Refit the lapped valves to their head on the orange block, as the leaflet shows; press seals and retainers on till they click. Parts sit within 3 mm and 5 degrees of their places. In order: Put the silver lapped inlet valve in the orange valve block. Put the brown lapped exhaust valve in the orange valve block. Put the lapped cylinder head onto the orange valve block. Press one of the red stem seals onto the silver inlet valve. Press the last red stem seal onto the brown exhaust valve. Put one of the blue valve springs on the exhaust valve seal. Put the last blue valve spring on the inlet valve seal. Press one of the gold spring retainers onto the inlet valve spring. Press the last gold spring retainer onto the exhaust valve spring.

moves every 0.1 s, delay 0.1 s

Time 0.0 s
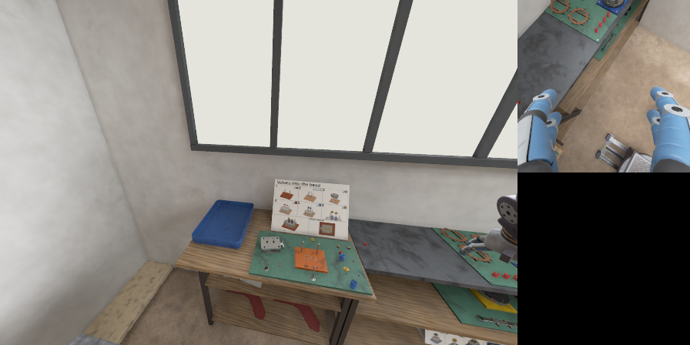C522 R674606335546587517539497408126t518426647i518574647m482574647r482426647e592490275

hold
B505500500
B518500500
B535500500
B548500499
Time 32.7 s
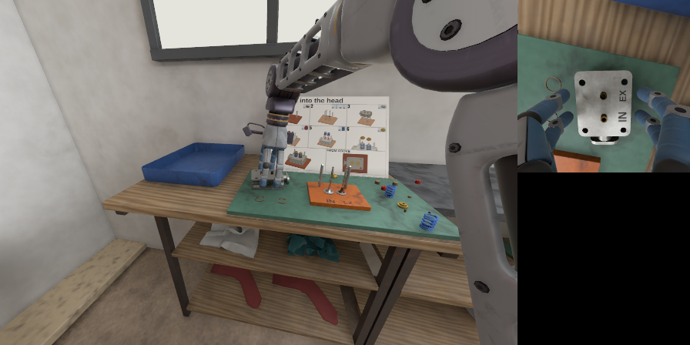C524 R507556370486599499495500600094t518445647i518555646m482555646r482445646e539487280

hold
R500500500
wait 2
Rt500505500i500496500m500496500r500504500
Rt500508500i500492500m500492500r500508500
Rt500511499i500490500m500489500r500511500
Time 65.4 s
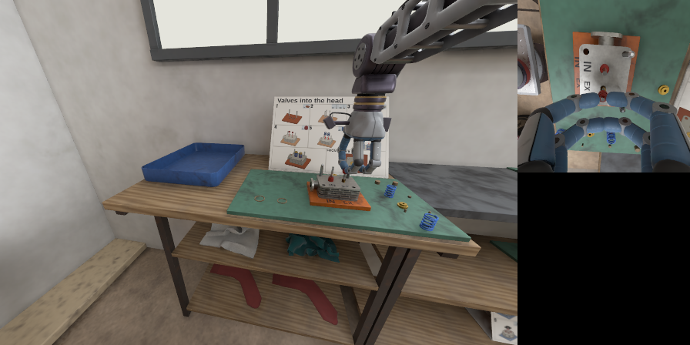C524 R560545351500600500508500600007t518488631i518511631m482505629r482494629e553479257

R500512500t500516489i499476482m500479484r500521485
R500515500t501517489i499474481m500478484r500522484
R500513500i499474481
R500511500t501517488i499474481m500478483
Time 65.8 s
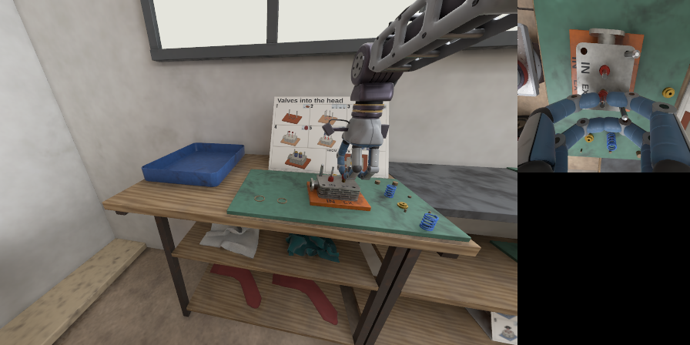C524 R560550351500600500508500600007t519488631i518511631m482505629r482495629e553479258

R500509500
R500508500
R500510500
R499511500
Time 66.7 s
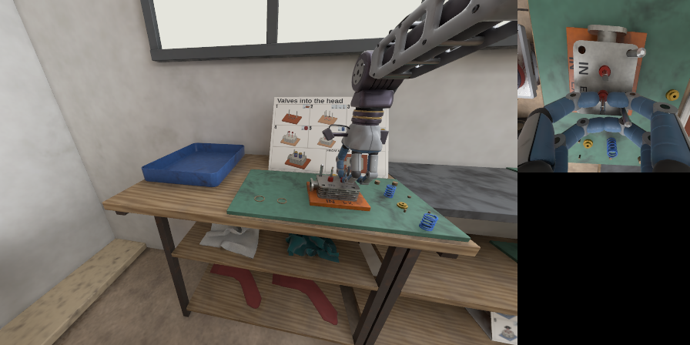C524 R560552352499600501508500600008t520488629i518512629m482505629r482495629e553479258

R500506500t499509495i500486493m500488492r500512492
R500501500t500499500i500499500m500499500r500501500
R500500500m500500501r500500501
Ri500501500m500501500r500499500
Rt500499500
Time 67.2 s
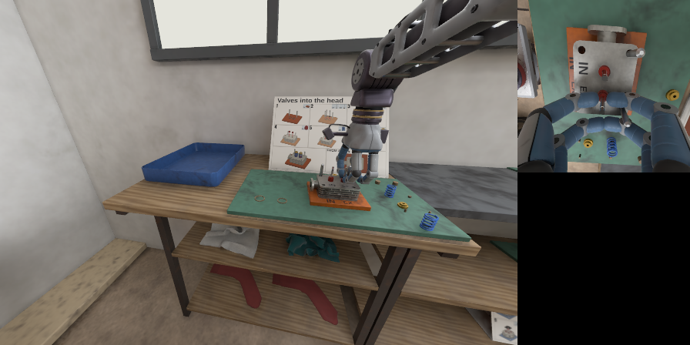C524 R561551351499600500508500600009t519487629i518512630m482506631r482494630e553479258

Rt500498500i500502500m500500499r500499499
Rt500494501i500505500m500503499r500497499
Rt500496500i500505500
Rt500498500i500503500m500505500r500495500
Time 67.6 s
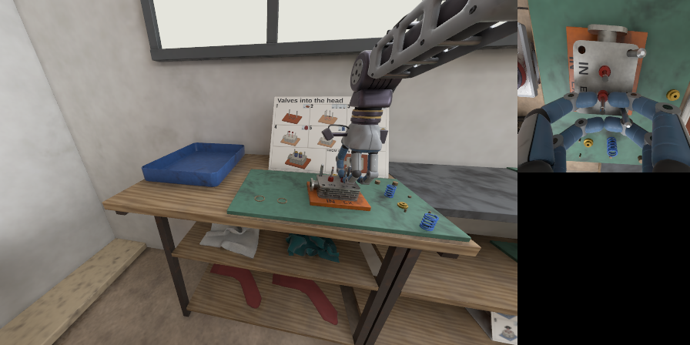C524 R561552351500600500508500600016t519483630i518515630m482508630r482491629e553479258

Rt499501501i500500501m500507501r500493501
Rt499502501m500506501
R500494500t499499501i500501501m500506501r500494501
R500484501t500495500i500505500m500507500r500493500
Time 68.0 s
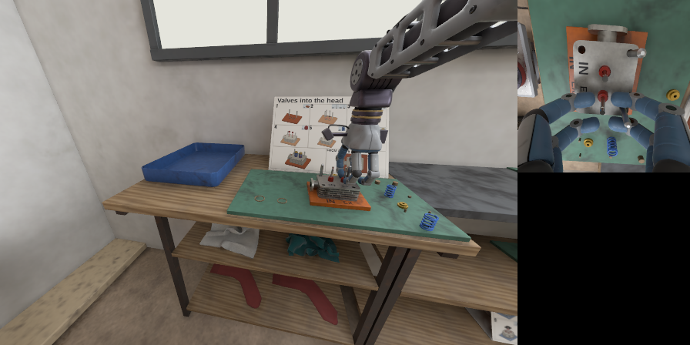C524 R561552351500600500508500600018t519483630i518516630m482514630r482485630e553479258

R501477501500501501500t500494500i500507500m500508500r500493500
R502477501500502502500
R506483500501507504500t500498500m500503500
R511490501501513507500
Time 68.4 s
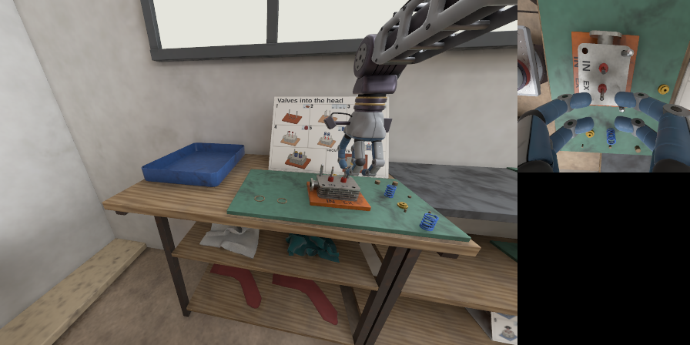C524 R561544352499600500509500600029t519478631i518522631m482522631r482478630e553479258

R517496502503519510500r500499500
R521499503504524513500
R525500503506528515500
R527501503508531515500
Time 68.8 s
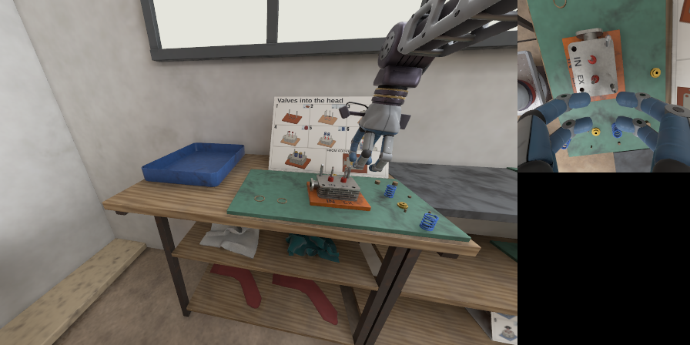C524 R566541352486599505533500594031t519477631i518523631m482523631r482477630e555479257

R526502502510532515500
R526504502512532514500
R525506502513531512500
R524508502513530510500
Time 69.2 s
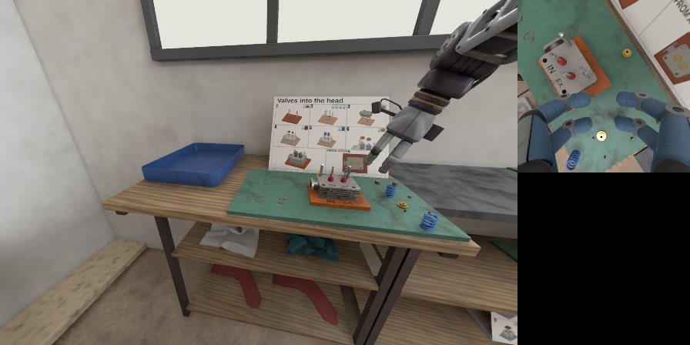C524 R577542354472592527570500571031t519477631i518523631m482523631r482476630e557478251

R520509502513526507500
R517510501512522505500
R512511501509517503500
R508513500506511502500
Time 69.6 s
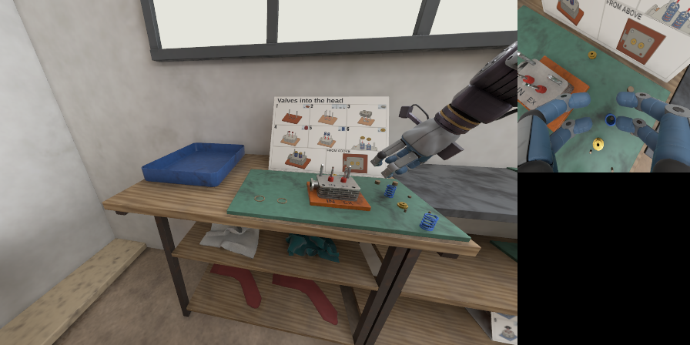C524 R586545356478581554593500538031t519477631i518523631m482523631r482476630e554477241

R504511500503506501500
R502505500
hold
hold
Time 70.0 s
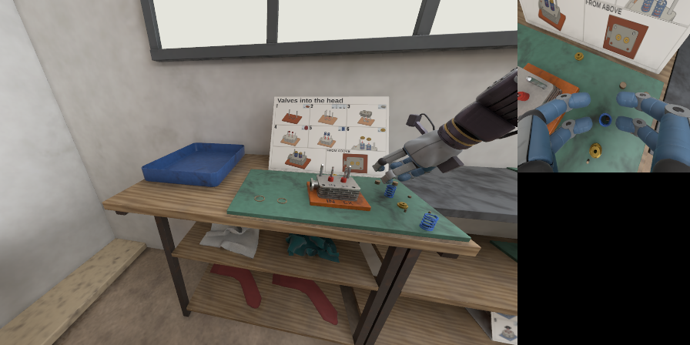C524 R588549356481579559595500530031t519477631i518523631m482523631r482476630e554477240

hold
R500506501
R500512502
R500515502
R500513501
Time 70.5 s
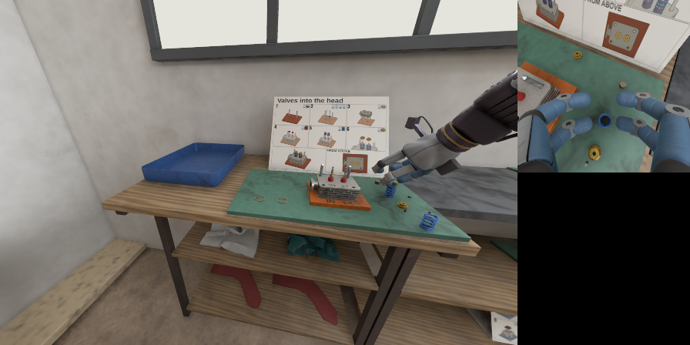C524 R588551357481579559595500531031t519477631i518523631m482523631r482476630e554477241

R500510500
R500507500
R500503500
hold
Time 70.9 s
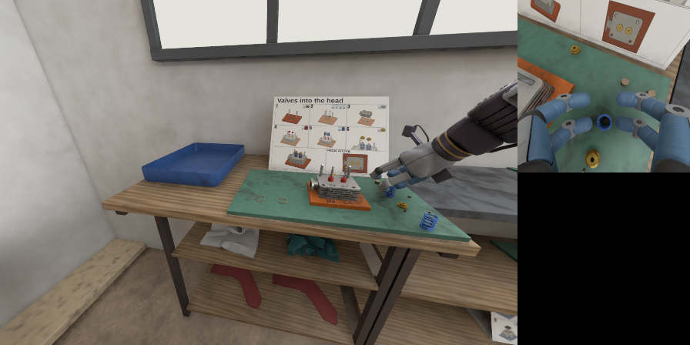C524 R588555357481579559595500531031t519477631i518523631m482523631r482476630e555477242

hold
Rt500502500i500498500m500498500r500502500
Rt500505500i500495500m500495500r500505500
Rt500505500m500495500
Ri500495500m500495500r500505500
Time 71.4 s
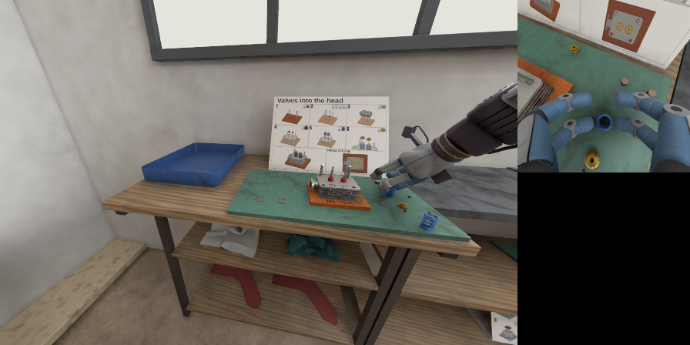C524 R588555357481579559595500531025t519480630i518521631m482520631r482479630e555477242

Rt500502500i500495500m500495500r500505500
Rt500502500r500504500
Rt500503500m500500499r500499500
Rt500499500i500499499m500497499r500502499
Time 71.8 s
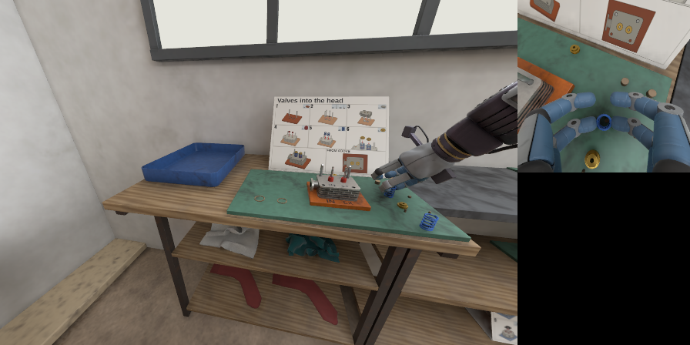C524 R588555357481579559595500531016t519484631i518515631m482517631r482483631e555477242

Rt500501498i500495497m500493497r500506497
Rt500504497i500491495m500489495r500511495
Rt500506496i500490494m500487493r500513493
Rt500504498i500493497m500488494r500512494
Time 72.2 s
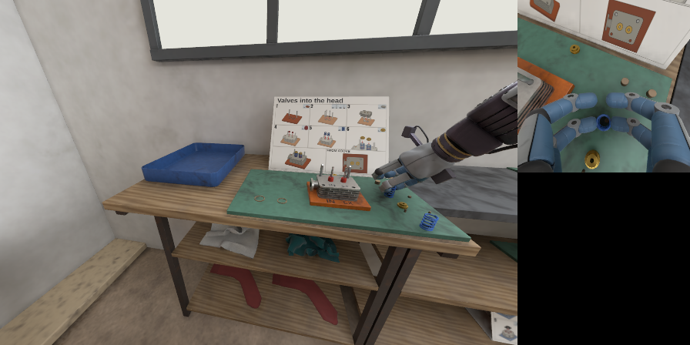C524 R588555357481579559595500531007t519486628i518509627m482516630r482484630e555477242

Rt500501500i500499500m500489495r500510495
Rt500497504i500509506m500499501r500502501
hold
Rm500498500
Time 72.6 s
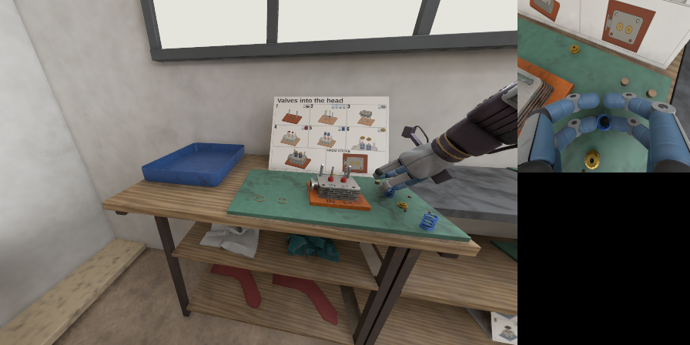C524 R588555357481579559595500531009t519486630i518511629m482517632r482483631e555477242

Rm500497499
Rr500504499
R500495500m500496498
R499486500
R493477500m500495498r500505498
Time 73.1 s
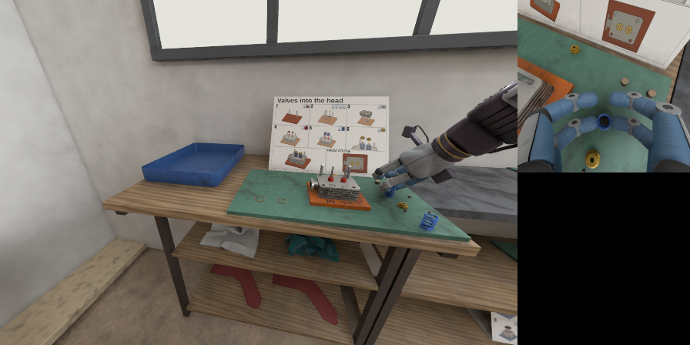C524 R588555357481579559595500531013t519485631i518514631m482517632r482483632e555477242

R484473500m500495498
R472470499m500495497
R463470499m500494497r500506497
R456471499
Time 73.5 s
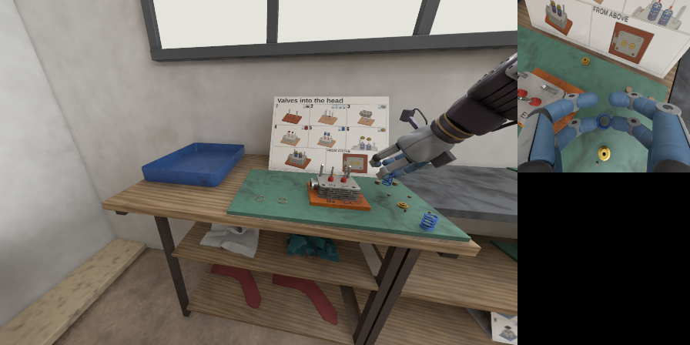C524 R582545357481579559595500531013t519485631i518514631m482516631r482484632e552477237

R454475499m500494497
R456479499500500500500r500507497
R462485499m500493497r500507496
R470491499
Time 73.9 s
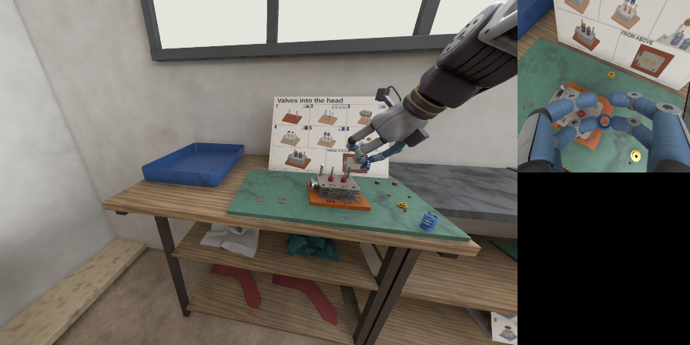C524 R564534356481579559595500530013t519485631i518514631m482516631r482484632e549477229

R479497499
R487501500m500492497r500507496
Rr500508496
Rm500492496
